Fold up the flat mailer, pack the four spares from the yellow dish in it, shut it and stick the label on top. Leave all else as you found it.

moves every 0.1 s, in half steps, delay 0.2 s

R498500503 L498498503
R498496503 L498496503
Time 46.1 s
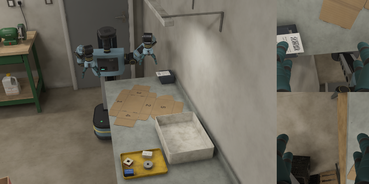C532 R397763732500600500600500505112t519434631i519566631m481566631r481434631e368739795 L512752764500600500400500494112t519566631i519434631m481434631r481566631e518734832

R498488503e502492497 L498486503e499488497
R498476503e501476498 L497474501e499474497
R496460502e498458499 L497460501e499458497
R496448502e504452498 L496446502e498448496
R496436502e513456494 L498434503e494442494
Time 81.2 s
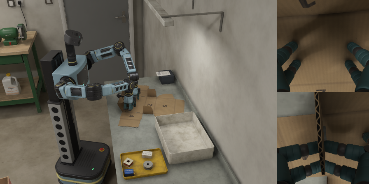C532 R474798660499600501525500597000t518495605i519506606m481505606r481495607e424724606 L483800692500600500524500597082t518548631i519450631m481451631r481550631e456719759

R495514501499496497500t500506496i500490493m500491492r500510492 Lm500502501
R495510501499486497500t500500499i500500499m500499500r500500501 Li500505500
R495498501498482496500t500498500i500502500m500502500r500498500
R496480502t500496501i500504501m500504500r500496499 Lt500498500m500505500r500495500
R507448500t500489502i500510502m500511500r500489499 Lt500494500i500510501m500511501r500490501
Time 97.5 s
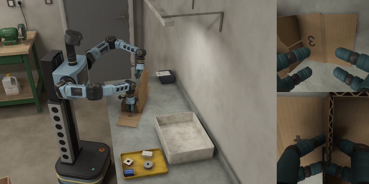C532 R478799660502600500519500598000t519499628i519513630m481507604r481495604e425725607 L495788749491590457521544587034t518525610i519475610m481475609r481525609e434728808

hold
L499504497
L499500497500500500500
hold
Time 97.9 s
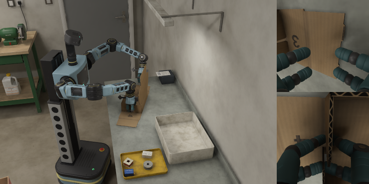C532 R478799660502600500519500598000t519499628i519513630m481507604r481495604e425725607 L497797752490587451518550585034t518525610i519475610m481475609r481525609e434731808

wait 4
L500498496
L501498494
hold
L500500496
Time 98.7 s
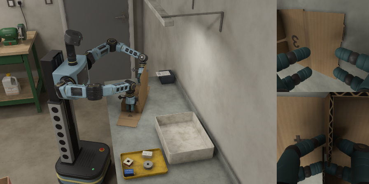C532 R478799660501600500519500598000t519499628i519513630m481507604r481495604e425725607 L497796752490587451518550585034t518525610i519475610m481475609r481525609e434731808

hold
hold
L501520503
R495526497 L501538505
L501544503
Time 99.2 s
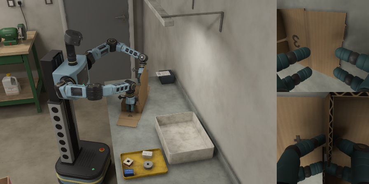C532 R478799660501600500519500598000t519499628i519513630m481507604r481495604e425725607 L497796752490587451518550585034t518525610i519475610m481475609r481525609e434731808

L499534497
L499518490
L498508483
L496502479
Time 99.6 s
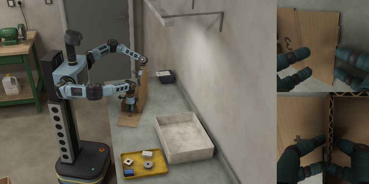C532 R478800660502600500519500598000t519500628i519513630m481507604r481495604e425725607 L497802752490587451518550585034t518525610i519475610m481475609r481525609e435733808

L495500476497500501500t500501501
L495488481481500505500t500501501r500501501
L496478484461500507500
L498466487445500511500
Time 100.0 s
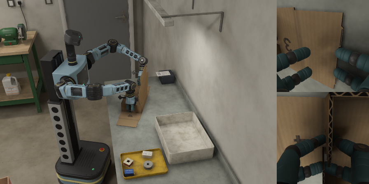C532 R478800660502600500519500598000t519500628i519513630m481506604r481495604e425725607 L497803751490587451518550585034t518525609i519475610m481475609r481525609e436733807

L500458488439500513500
L500452488446500510500
L498452483455500509500t500499499r500499499
L498454476464500506500t501499499r500499499
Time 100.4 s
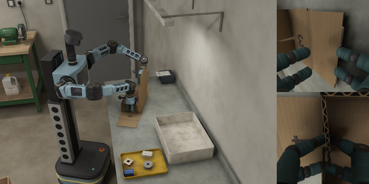C532 R477800659501600500520500598000t519500627i519514630m481506603r481494604e424725606 L497797750485568429514573567035t518526610i519475610m481475609r481526610e435737809

L496458472468500507500
L496464467474500505500
L494468464479500504500t500501502r500501501
L493472461r500501502
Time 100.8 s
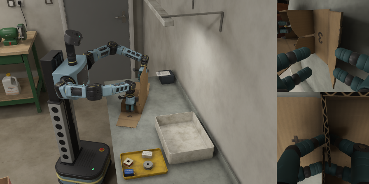C532 R477800659501600500520500598000t519500627i519514630m481506603r481495604e425725606 L496790748483554417511584552033t519524608i519475610m481475609r481524608e434738809

L494478459t499502503
L494478464500500500500t499503503
L496476472503500499500t499504504r500503503
L496470472508500498500t500505503r500504503
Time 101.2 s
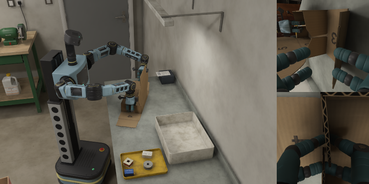C532 R477800659501600500520500598000t518500627i519514630m481506603r481495604e425725607 L495784743482546413510589545031t519522608i519475610m481475609r481523608e434738809

L494464471516500496500
L492458463526500495500r500501500e498466499
L491456455535500493500t500499499r500499499e504460493
L490456446537500492500e507454488
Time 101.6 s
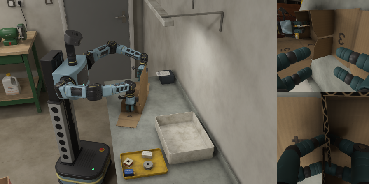C532 R477800659501600500520500598000t519500627i519514630m481506603r481495604e425725607 L494779738483552416511585551036t519527611i519475610m481475609r481526611e433735809

L490460443537500492500
L491472455527500493500
hold
hold
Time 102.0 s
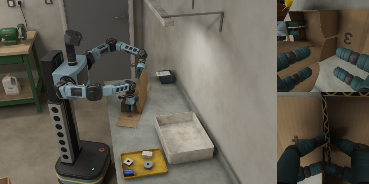C532 R477800659501600500520500598000t519500627i519514630m481506603r481495604e425725607 L492772730485569429514572568035t519526610i519475610m481475609r481525610e435728807

hold
hold
hold
hold
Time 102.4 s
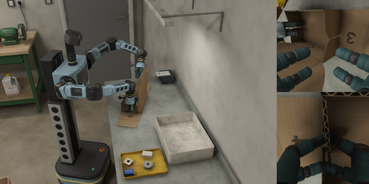C532 R477800659501600500520500598000t519500627i519514630m481506603r481495604e425725607 L492771728486572432515569570035t519526610i519475610m481475609r481525610e436727807

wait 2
R497526501 L509510540504500500500
L516522579507500500500
L522546608510498499500
L522570608511500497500
L521596591510500499500
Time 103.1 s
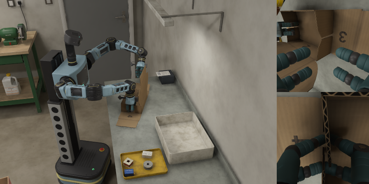C532 R477800659501600500520499598000t519500627i519514630m481506603r481495604e425725607 L494773736487574434515568572035t519526610i519475610m481475609r481525610e434728808

L516608572
L510606543502500501500
L504594516497500501500
L499570490
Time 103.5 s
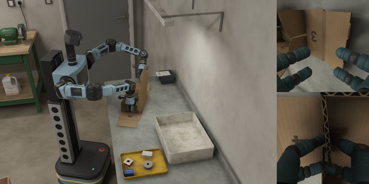C532 R477800659501600500520500598000t519500627i519514630m481506603r481495604e425725607 L497791752487576437516565575035t519526610i519475610m481475609r481525610e433734810

L495546474496498500500e510504492
L494522464496498500500e509498493
L491508460495498501500e505498496
L493500461492500502500
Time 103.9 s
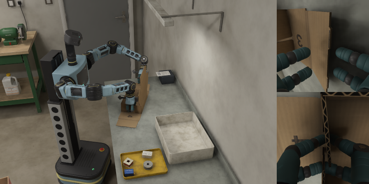C532 R477800659501600500520500598000t519500627i519514630m481506603r481495604e425725607 L496800749487574434515567573035t519526610i519475610m481475609r481525610e435736808

L493496465489500503500
L496484475484500504500
L498470480477500503500
L497460485475500504500
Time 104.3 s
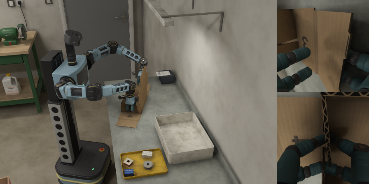C532 R477800659501600500520500598000t519500627i519514630m481506603r481495604e425725607 L495799743486570430514571569035t519526610i519475610m481475609r481525610e436736808

L497456482475500504500
L495456476479500504500
L496456472484500504500
L496454472r500500499
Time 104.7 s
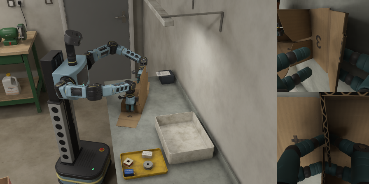C532 R477800659501600500520500598000t519500627i519514630m481506603r481495604e425725607 L495793741485561422513579559035t519526610i519475610m481475609r481525610e435737808

L496454472t500499500
L496454472503500499500
L494456471508500498500
L493460468514500496500t500499499
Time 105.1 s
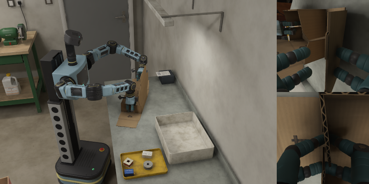C532 R477800659501600500520500598000t519500627i519514630m481506603r481494604e425725607 L494785736484557419512582555034t519525610i519475610m481475609r481525609e434736809

L493462465520500498500
L493464461525500496500
L492468458529500494500
L494478466522500494500
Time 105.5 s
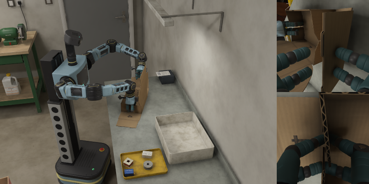C532 R477800659501600500520499598000t519500627i519514630m481506603r481495604e425725607 L493779732485563424513578562034t519525609i519475610m481475609r481525609e434733809

hold
hold
hold
hold
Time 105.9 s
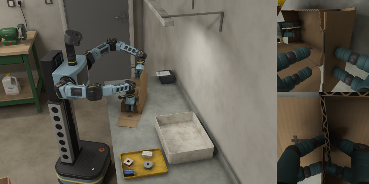C532 R477800659501600500520500598000t519500627i519514630m481506603r481495604e425725607 L492776727487572432515569570034t519525609i519475610m481475609r481525609e436729807

hold
hold
L500500496
L500500496502502501500t500500501
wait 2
L499500497500500500500r500500501
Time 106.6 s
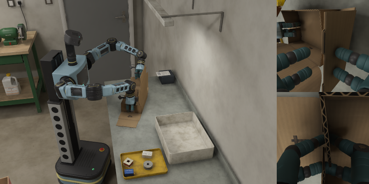C532 R477800659502600500520500598000t519500627i519514630m481506603r481495604e425725607 L492775727486572432515569570034t519525610i519475610m481475609r481525609e436729807

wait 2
R497520498 L509478536524500495500t500513509i500487510m500487510r500514511
R497516498 L516458575545500491500t501525521i500480521m500479521r500526523e488460500
R497514498 L526458610553500489500t501533520i500476519m500476519r500532520e485458503
L526478625547500491500t500518510r500520512e485472505
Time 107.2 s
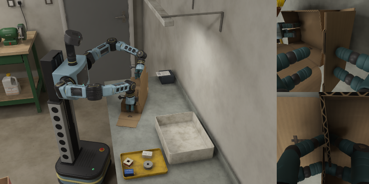C532 R477800659501600500520500598000t519500627i519514630m481506603r481495604e425725607 L492774730487576436516565574047t519532616i519469616m481469615r481532616e435726806

L528504630543500490500t499505502i500489504m500489504r500510504e485488510
L526522629542500492500t499498499r500501500e488496509
L524542621543500490500r500497498e490502508
L520558604545500491500
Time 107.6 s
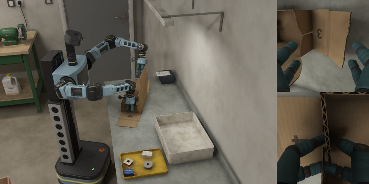C532 R477799659501600500519500598000t519500627i519514630m481506604r481495604e425725607 L496771748491589456519545587091t519556632i519449631m481449630r481557633e433723808

L517576582542500492500
L511586560539500493500e507520500
L508590537537500492500
L504586521533500492500
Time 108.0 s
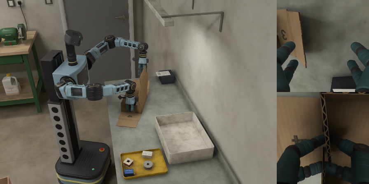C532 R477799659501600500519500598000t519500627i519514630m481506604r481495604e425725607 L500779767496597478520522595093t518555631i519446631m481446631r481554631e432724809

L501572505525500494500
L498556496515500497500e513522494
L495536485e510516494
L493520477503500499500
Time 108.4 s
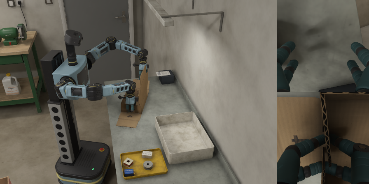C532 R477799659501600500519500598000t519500627i519514630m481506604r481495604e425725607 L501795773500600498521502598093t518555631i519446631m481446631r481554631e434728808

L493506465498500499500
L490498454491500499500
L490490450482500503500
L491484453471500506500
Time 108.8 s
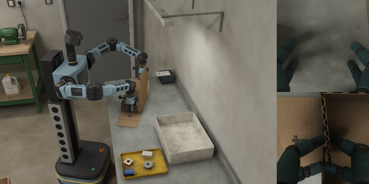C532 R477799659501600500519500598000t519500627i519514630m481506604r481495604e425725607 L500798769500600499521500598093t518555631i519446631m481446631r481554631e436729807

L491478460460500509500
L493476465453500509500
L495482476463500508500
L498490487
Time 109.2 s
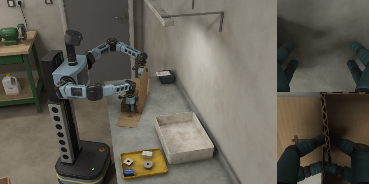C532 R477799659501600500519500598000t519500627i519514630m481506604r481495604e425725607 L499796761497598482520518596093t518555631i519446631m481446631r481554631e434730808

hold
hold
hold
hold
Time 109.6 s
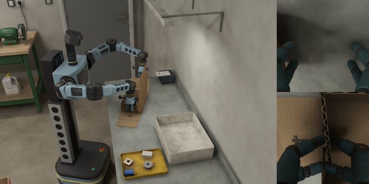C532 R477799659501600500519500598000t519500627i519514630m481506604r481495604e425725607 L498794758494595470520531593093t518555631i519446631m481446631r481554631e434731809

hold
L498500499
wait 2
L492492470476500505500t500488499i500511499m500511498r500488498
L486486441450500510500t500488497i500511498m500512496r500488496
L481478414429500514500t500488492i500511494m500513492r500487491
L478474403421500516500t500483483i500515485m500518483r500482483
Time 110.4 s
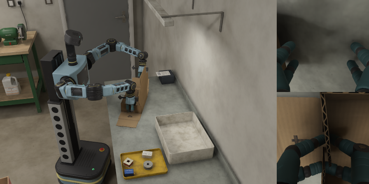C532 R477799659501600500519500598000t519500627i519514630m481506604r481495604e425725607 L498794758493594468519533592088t518552631i519448631m481448631r481552631e434731809

L474474399424500515500t500485484i500516483m500515484r500485484
L468474400429498514500t500489489i500513486m500511488r500489489
L464478404439498513500t500499500i500502498m500502499r500498499
L462482410450498510500t500492496i500512495m500513494r500487494
